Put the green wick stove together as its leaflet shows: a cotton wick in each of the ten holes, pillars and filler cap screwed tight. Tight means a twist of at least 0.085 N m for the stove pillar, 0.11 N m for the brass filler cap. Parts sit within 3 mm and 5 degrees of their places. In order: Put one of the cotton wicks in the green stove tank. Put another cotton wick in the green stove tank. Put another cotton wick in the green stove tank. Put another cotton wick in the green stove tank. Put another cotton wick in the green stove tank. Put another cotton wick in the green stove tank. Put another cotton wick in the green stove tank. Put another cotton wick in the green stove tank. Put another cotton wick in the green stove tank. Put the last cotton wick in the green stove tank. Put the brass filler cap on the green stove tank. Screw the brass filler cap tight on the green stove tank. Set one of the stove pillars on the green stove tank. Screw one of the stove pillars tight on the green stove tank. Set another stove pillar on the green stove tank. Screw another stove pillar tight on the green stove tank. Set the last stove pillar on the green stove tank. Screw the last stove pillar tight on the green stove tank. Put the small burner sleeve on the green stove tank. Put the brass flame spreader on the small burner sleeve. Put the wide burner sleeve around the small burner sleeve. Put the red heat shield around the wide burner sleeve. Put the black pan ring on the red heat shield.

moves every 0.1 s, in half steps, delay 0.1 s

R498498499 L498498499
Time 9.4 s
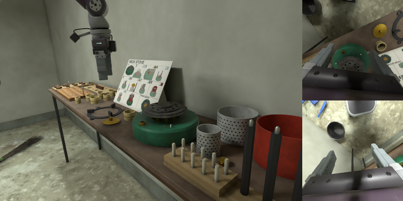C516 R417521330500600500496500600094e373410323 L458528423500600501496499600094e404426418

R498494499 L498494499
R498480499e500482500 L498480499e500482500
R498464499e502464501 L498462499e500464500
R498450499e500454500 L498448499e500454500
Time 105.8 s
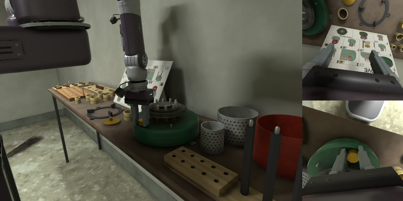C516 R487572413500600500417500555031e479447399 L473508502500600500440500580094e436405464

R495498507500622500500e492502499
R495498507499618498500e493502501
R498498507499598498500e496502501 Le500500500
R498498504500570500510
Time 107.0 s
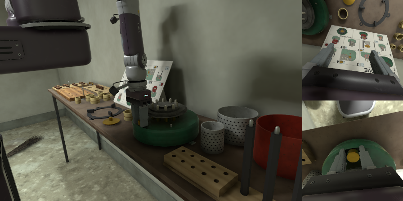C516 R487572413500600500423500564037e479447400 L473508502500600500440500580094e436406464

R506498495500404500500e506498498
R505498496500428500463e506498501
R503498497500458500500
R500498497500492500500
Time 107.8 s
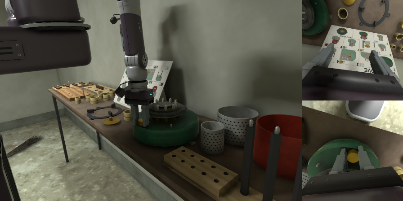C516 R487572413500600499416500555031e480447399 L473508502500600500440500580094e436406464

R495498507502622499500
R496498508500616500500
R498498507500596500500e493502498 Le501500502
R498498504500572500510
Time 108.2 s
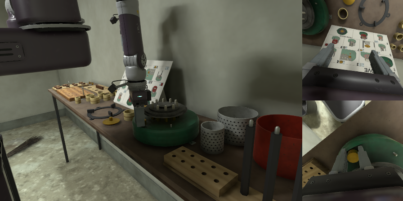C516 R486572415500600500487500599031e478447400 L473508502500600500440500580094e436406464

R500498503500540500506
R500498500499508498500
R499498493500454500500
R498500488500406500500
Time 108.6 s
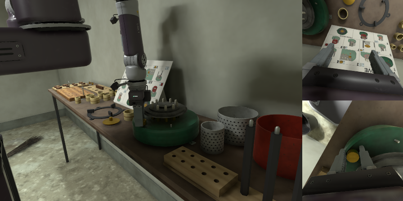C516 R486572415500600499507501600037e478447400 L473508502500600500440500580094e436406464

R501500489500382500500e505498496
R504498489500378500500e506498498
R507498489501378502500e509496498
R507500492501384502500e509500498
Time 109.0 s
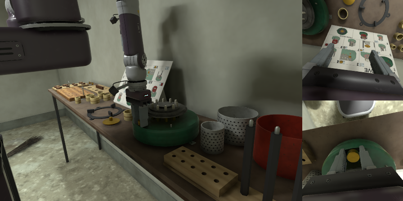C516 R487572413500600500424500565037e479447399 L473508502500600500440500580094e436405464

R506500495500402500500
R505498496500428500463
R502498496500458500500
hold
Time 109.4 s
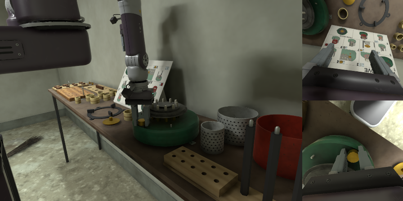C516 R488572413500600500401500517031e480447399 L473508502500600500440500580094e436405464

R500498497500498500500
hold
hold
R496498498500548500500
R493498501500598500500e492502499 Le503502503
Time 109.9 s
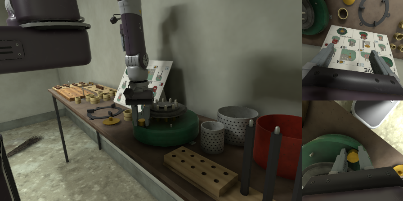C516 R488572413500600500401500517031e480447399 L473508502500600500440500580094e436405464

R491498502500620500500
R493498503500622500500e491500502
R494498505499622498500e492502499 Le500500500
R495498507499618498500
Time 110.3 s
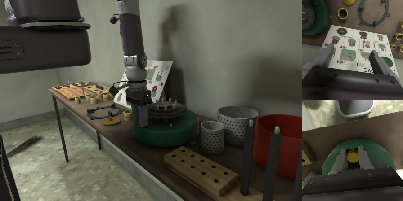C516 R486572414500600500448500586031e479447400 L473508502500600500440500580094e436405464

R497498505500598500500
R498498504500570500510
R498498501500540500505
R500498500502508499500
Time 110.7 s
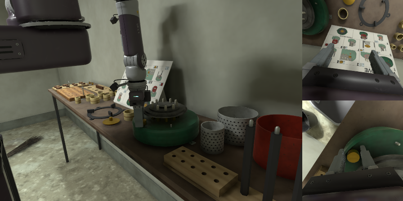C516 R486572415500600499510501599037e478447400 L473508502500600500440500580094e436405465

R499498496502454499500
R500498490500406500500
R501498489500382500500
R504500489500380500500e509498498
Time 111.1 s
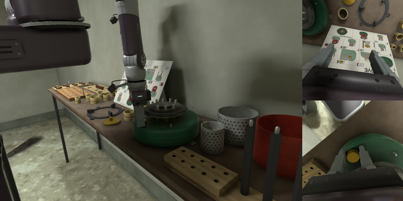C516 R486572414500600500468500595036e478447400 L473508502500600500440500580094e436405464

R507500489500378500500e506500495
R507498492500382500500e507500497
R506498495498404501500e507500499
R505498496498430501464
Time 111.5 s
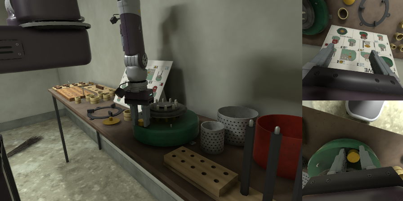C516 R487572413500600500405500531036e480447399 L473508502500600500440500580094e436405465

R503498497500460500500
R502498499502492499500
R497498500502546499500
R493498501500594500500
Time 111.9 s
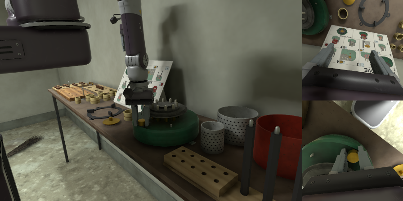C516 R488572413500600500402500519031e480447399 L473508502500600500440500580094e436405464

R493498503500618500500e492502499 Le502502503
R492498506500622497500e489502496
R495498507500622497500
R496498508500618500500
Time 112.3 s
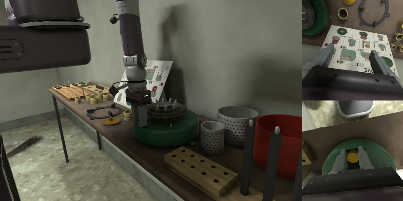C516 R486572414500600500458500591031e478447399 L473508502500600500440500580094e436405465

R498498507500598500500
R499498506500570500510
R500498503500538500506
R499498498500508500500
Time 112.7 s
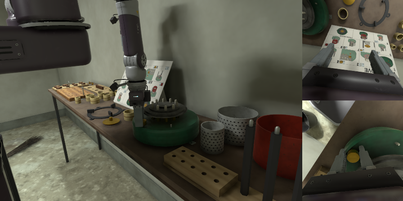C516 R486572415500600500509500600041e478447400 L473508502500600500440500580094e436405464

R499498493502454499500
R501498489500406500500
R503498488500382500500
R504500489500378500500
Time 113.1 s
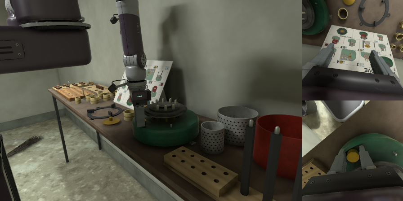C516 R486572414500600500467500595037e478447400 L473508502500600500440500580094e436405464

R505500491500380500500e507498499
R507498492500382500500e507500497
R506498495500404500500e506500498
R505498496500428500463e504500499
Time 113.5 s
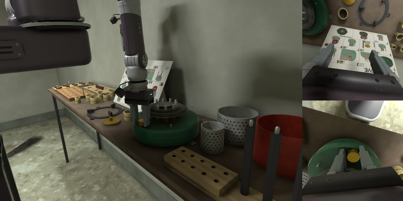C516 R487572413500600500408500538037e480447400 L473508502500600500440500580094e436405464

R502498496500460500500
R500498497500492500500
R496498498500546500500
R493498501500594500500e496500501
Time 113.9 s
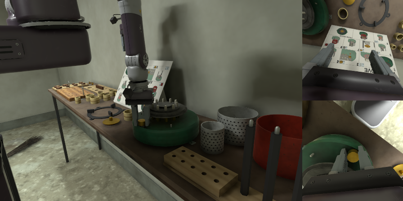C516 R487572413500600500404500527031e480447400 L473508502500600500440500580094e436405465

R491498502500618500500
R493498503500622500500e492502499 Le500500500
R494498505500620500500e492500499
R495498507500616500500e493500501
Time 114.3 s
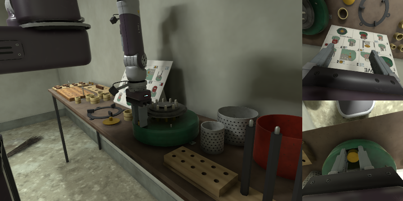C516 R486572414500600500458500591031e479447400 L473508502500600500440500580094e436405464

R498498507500598500500e496500501
R498498504499572498510
R498498501499540498505
R499498498500508500500
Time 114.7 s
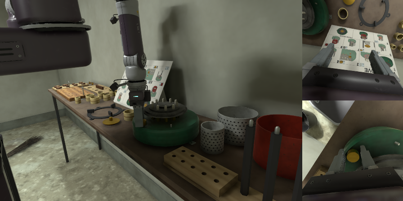C516 R486572415500600500509500600039e478447400 L473508502500600500440500580094e436406464

R501498494501454502500
R501498492500406500500
R501500489500382500500e502500496 Le501500502
R504500489500378500500e505500496
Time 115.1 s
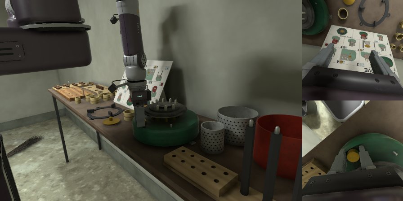C516 R486572414500600500458500591036e478447400 L473508502500600500440500580094e436406464

R505498491501378502500e509500498
R507498492500382500500
R506498495500404500500
R505498496500430500464
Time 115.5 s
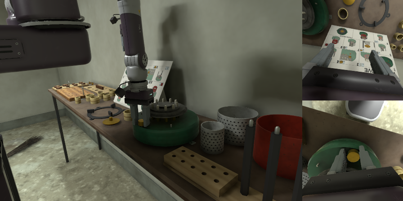C516 R487572413500600500405500532036e480447400 L473508502500600500440500580094e436405465

R503498497500460500500
R500500497500492500500
R496500498500546500500e497502497
R493500501500594500500
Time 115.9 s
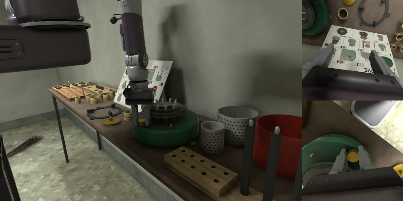C516 R488572413500600500402500519031e481446400 L473508502500600500440500580094e436405465

R491500502500618500500e490504498 Le500500500
R493500503500622500500e490502498
R494500505500622500500e492502499
R495500507500616500500e494500502
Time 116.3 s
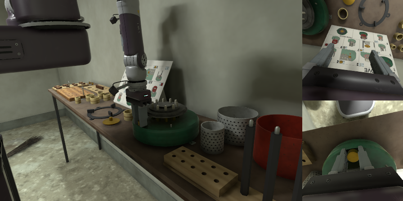C516 R486572414500600500458500591031e479447400 L473508502500600500440500580094e436405465

R497500505499596498500e493502501 Le500500500
R498498504499570498510
R498498501500540500506
R499498498500508500500
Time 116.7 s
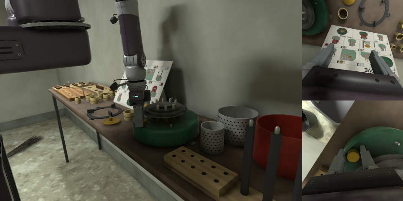C516 R486572415500600500509500600041e478447400 L473508502500600500440500580094e436405464

R501500494500454500500
R500500490500406500500
R501498489501382502500e507496499
R504498489501378502500e507498497
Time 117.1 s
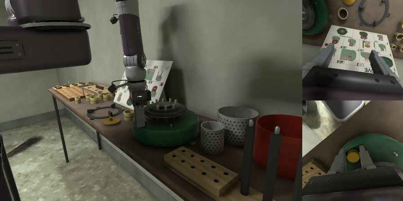C516 R486572414500600500468501595037e478447400 L473508502500600500440500580094e436405464

R507498492500378500500
R507500492500384500500
R506498495500404500500
R505498496500428500463e504498499
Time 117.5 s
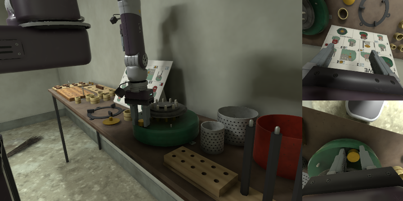C516 R487572413500600500405500532037e480447400 L473508502500600500440500580094e436405465

R503498497500460500500
R500498497500484500500
hold
hold
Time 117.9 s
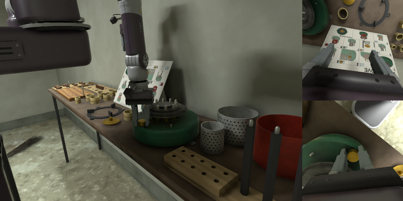C516 R488572413500600500401500513031e480447400 L473508502500600500440500580094e436405464

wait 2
R496498498500550500500
R493498501500598500500e496500501
R491498502500620500500e490502498 Le500502500
R493498503500622500500e492500499
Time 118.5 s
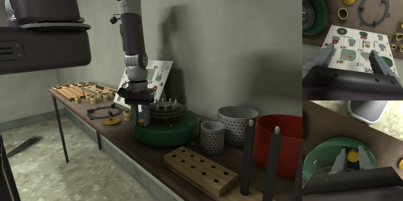C516 R487572413500600500411500546031e480447400 L473508502500600500440500580094e436406464

R494498505500622500500e494500502
R495498507500618500500e493502501 Le501500502
R497498505499596498500e494502499
R498498504499570498510
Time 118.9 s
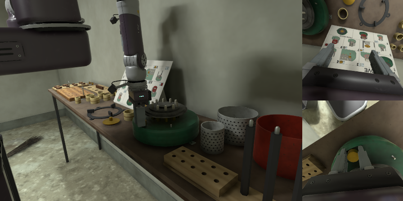C516 R486572414500600500478500598031e478447400 L473508502500600500440500580094e436406464

R498498501500540500506
R499498498500508500500
R501498494500454500500
R501498492500408500500
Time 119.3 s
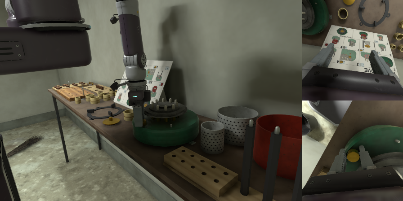C516 R486572415500600500510500600037e478447400 L473508502500600500440500580094e436406464

R501500489500384500500
R502500490501388502463e507498499
R502498493500426500500e505498496
R500498497500478500500
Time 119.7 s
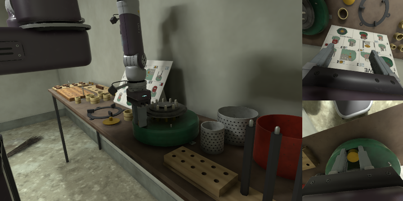C516 R486572414500600500441500581031e479447400 L473508502500600500440500580094e436406464

R498498501500542500500
R497498505500590500500e493502498 Le501500502
R497498505500602500500
R497498505500588500500
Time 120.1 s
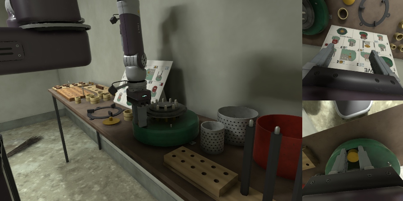C516 R486572414500600500457500590031e479447400 L473508502500600500440500580094e436406464

R498498504500564500500
R500498503502542499500
R498498501502526499500e496502495
R498498501500518500500
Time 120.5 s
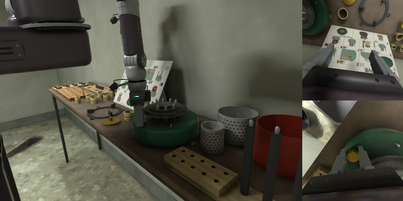C516 R486572415500600500504500600031e478447401 L473508502500600500440500580094e436406464

R500498500500510500500
hold
hold
R499498498500500500510
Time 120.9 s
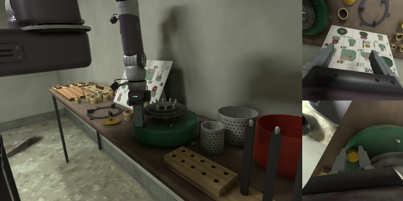C516 R486572415500600500512500599031e478447400 L473508502500600500440500580094e435406464

R499498498502500499506
hold
hold
R499498498500500500500
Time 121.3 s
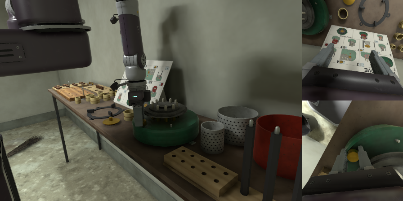C516 R486572415500600500512500599031e478447400 L473508502500600500440500580094e436406464

hold
R499494498 L496498501
R499472498 L477498519
R499442498 L456498538
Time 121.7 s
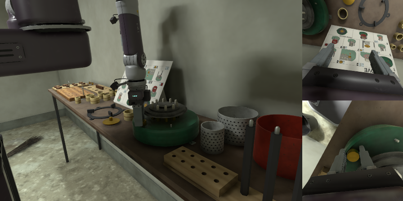C516 R486571415500600500512500599037e478447400 L473508502500600500440500580094e435406464

R500414497500496500500 L448498544502500499500
R504404492500490500500 L456498538
R522410470498482501500 L473496521
R543428448498476501497
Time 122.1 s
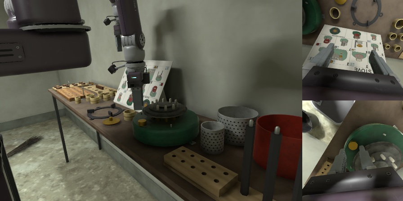C516 R486554414501600501507499600037e476433395 L463508511501600500440501580094e431406468

R559454430498476501500 L500498497
R566474419497478500500 L502498496501500502500
R568484415497478500500
R568488415499478498500
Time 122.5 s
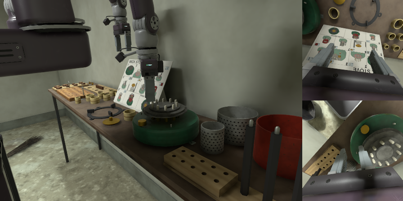C516 R501545398499600501488499599034e483422380 L463508511500600500440500580094e430406469

R568488415499478498500
R569488414499478498500
R571488413499478498500
R572488414496478498497
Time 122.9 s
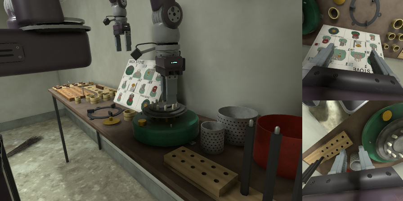C516 R515542381499600502472498596034e491421368 L463508511500600500440500580094e430406469

R571488415496478498497
R571488415498478497500
R569488414499478498500
R568488415497480500500
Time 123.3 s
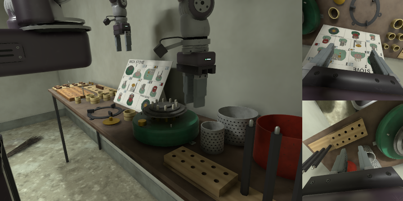C516 R530540364500600501457499590031e497421358 L463508511500600500440500580094e430406469

R569488414497478500500
R569488417499478498500e523518456 Le501500502
R564490423499480498500
R553490432497484497500
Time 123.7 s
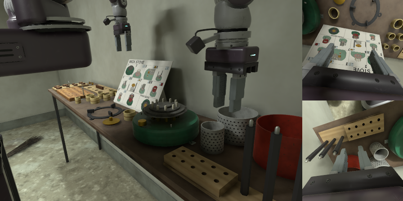C516 R544538347499600501444499583031e503424348 L463508511500600500440500580094e430406469

R537492453497488497500
R522494473
R508496488497498500500
R499498496
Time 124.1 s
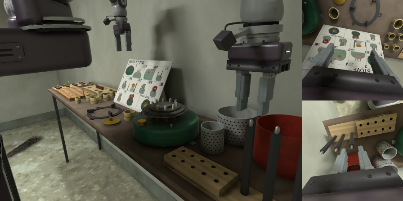C516 R549537340500600500440500580031e505426345 L463508511500600500440500580094e430406469

hold
hold
R499522498500502500500
R499548498500504500500
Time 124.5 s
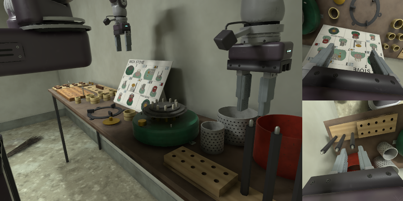C516 R549537340500600500440500580031e505426345 L463508511500600500440500580094e430406469

R499566498500504500500
R497570500
R496562498
R496548498
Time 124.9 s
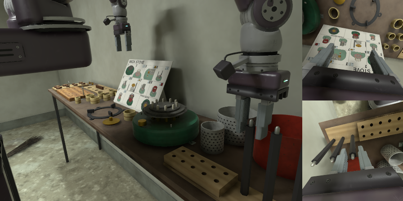C516 R549551340499600500442500581031e510435344 L463508511500600500440500580094e430406469

R497528500
hold
hold
hold
hold
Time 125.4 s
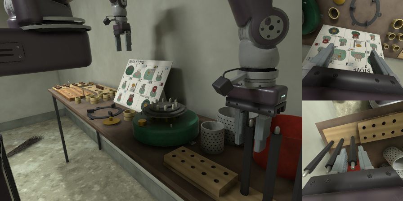C516 R549556340500600500442500581031e513440344 L463508511500600500440500580094e430406469

R497498500502500499469
hold
hold
hold
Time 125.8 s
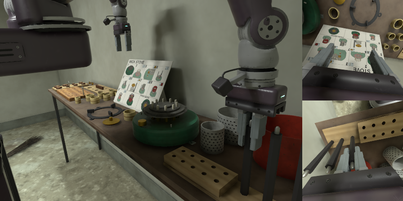C516 R549556340500600500442500581015e512440344 L463508511500600500440500580094e430406469

R497482500
R499454498
R498422501
R496400508
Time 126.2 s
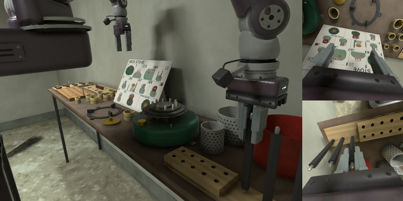C516 R549551339501600500442500581015e511437344 L463508511500600500440500580094e430406469

R492408535498494501500
R486440572500484503500
R480470600501476502500
R481482610501474502500
